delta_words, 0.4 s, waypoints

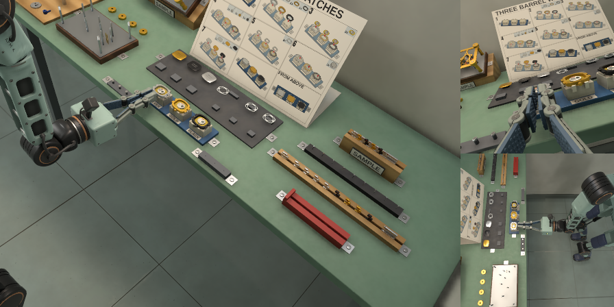R -130 747 760, 72 6 69, 69 0 -72, 5. Base. Camera 1616, 8 78 62, 99 -11 0

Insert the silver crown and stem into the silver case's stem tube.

R right 3 down 2 away 3 tipaway 4 tipright 4 close 5
